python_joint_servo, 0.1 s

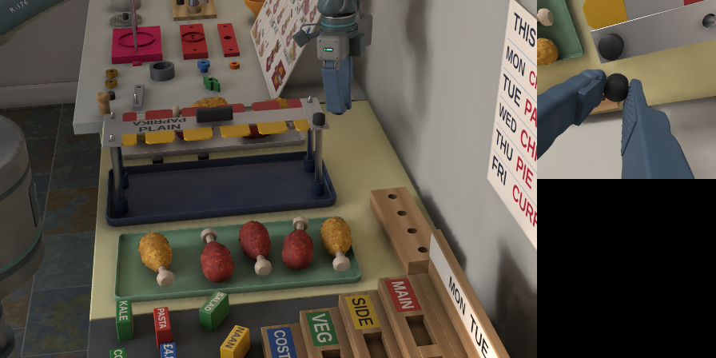R joints 16 57 49 -6 72 31, 741 -232 196, 1 -10 -99, 71 70 -7, 22. Torso joints 266. Camera 77 -1534 912, 31 80 -52, 93 -38 -2
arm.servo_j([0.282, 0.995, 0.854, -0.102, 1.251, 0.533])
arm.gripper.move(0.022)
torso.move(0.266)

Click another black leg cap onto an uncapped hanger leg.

arm.servo_j([0.205, 0.887, 1.042, -0.104, 1.130, 0.577])
arm.gripper.move(0.000)
